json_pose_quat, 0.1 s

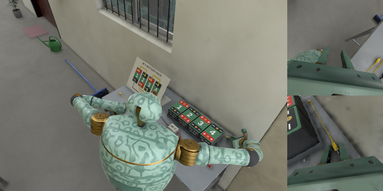R 518 -501 23, 58 50 -65, 66 -75 0, 26. L 299 323 110, 1 42 -91, 100 0 1, 39. Base. Camera -447 -242 1265, 66 28 -70, 37 -93 -3
{"right": {"position": [0.518, -0.501, 0.023], "rotation": [0.147, -0.849, -0.318, -0.395], "gripper": 0.026}, "left": {"position": [0.299, 0.323, 0.110], "rotation": [0.149, -0.688, -0.693, -0.155], "gripper": 0.039}, "base": [0.000, 0.000, 0.000]}

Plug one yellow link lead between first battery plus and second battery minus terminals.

{"right": {"position": [0.523, -0.497, 0.018], "rotation": [0.146, -0.850, -0.317, -0.395]}}
